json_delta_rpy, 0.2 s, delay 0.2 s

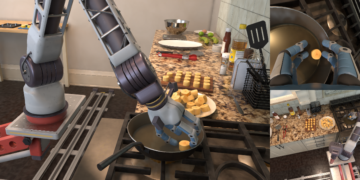R 822 -261 1002, 54 25 -80, 79 -48 38, 38, tips 18 -27 147, 18 27 147, -18 27 147, -18 -27 147. Base. Camera 742 -868 1398, -10 91 -40, 99 12 3

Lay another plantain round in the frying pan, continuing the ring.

{"arm": {"position": {"x": 0.0, "y": 0.0, "z": 13.1}}}
